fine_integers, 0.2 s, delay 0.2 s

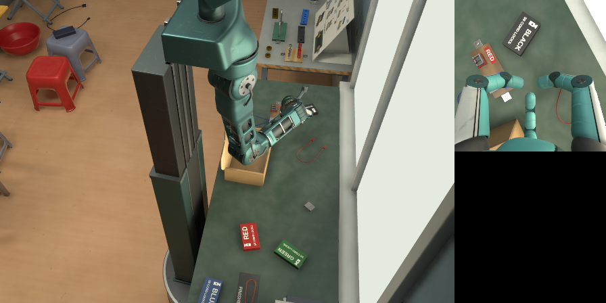R 238 425 884, 16 45 -88, 62 -74 -27, 25, tips 0 -21 136, 18 10 137, -18 10 137. Base. Camera 311 -868 2180, -18 62 -76, 97 26 -2
23818,42464,88378,-25789,-8506,-4260,2537,0,-2130,13640,1810,1045,13669,-1797,1038,13679,0,0,0

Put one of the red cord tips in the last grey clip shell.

30199,40354,88450,-26486,-13983,-2800,2523,0,-2162,13607,1787,1018,13689,-1749,1046,13664,-1,0,1
